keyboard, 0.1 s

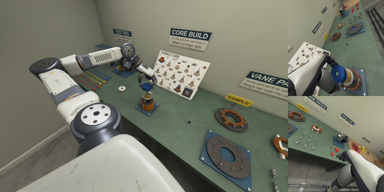R 530 247 -362, 0 100 0, 84 0 55, 96, tips 15 -12 123, 21 106 124, 4 106 125, -13 107 122, -28 104 102. L 18 361 475, 0 100 -1, -100 0 8, 53, tips 15 -12 124, 24 -80 125, 6 -80 125, -10 -43 56, -22 -42 51. Base. Head 57 43. Camera 1422, 0 69 73, 100 0 0

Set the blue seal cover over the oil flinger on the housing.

L> d1 f1 w1 x14
